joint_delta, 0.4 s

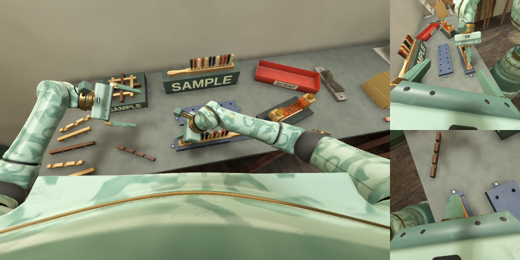R joints 38 19 -74 95 -145 65 -40, 344 62 102, 3 57 -82, 100 -5 1, 0. L joints 9 40 -9 100 130 -94 109, 390 208 242, 8 -89 -44, -92 11 -38, 110. Torso joints 512. Camera 84 -1 679, 45 -1 -89, -1 -100 0

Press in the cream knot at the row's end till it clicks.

R482496505469502488479500 L505499497495501498502500 T498
